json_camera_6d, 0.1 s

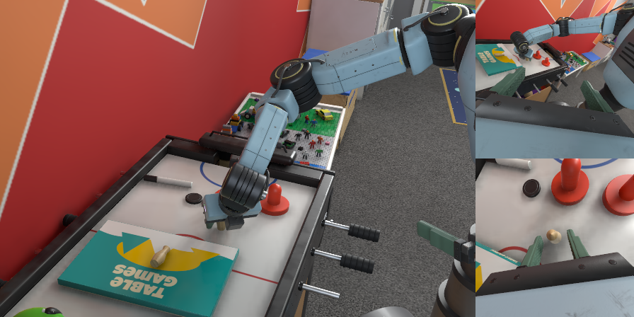R -35 139 1159, -22 42 88, 95 -10 29, 48. L 312 83 738, -39 -24 89, 91 -26 33, 110. Camera 1416, 6 -87 -49
{"right": {"position": [-0.035, 0.139, 1.159], "rotation": [-0.208, -0.902, 0.379, 0.953, -0.100, 0.286], "gripper": 0.048}, "left": {"position": [0.312, 0.083, 0.738], "rotation": [-0.149, -0.936, -0.320, 0.908, -0.257, 0.329], "gripper": 0.110}}

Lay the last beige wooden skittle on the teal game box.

{"right": {"position": [-0.035, 0.139, 1.159], "rotation": [-0.208, -0.902, 0.379, 0.953, -0.100, 0.287], "gripper": 0.020}, "left": {"position": [0.312, 0.083, 0.738], "rotation": [-0.149, -0.936, -0.320, 0.908, -0.257, 0.329], "gripper": 0.110}}
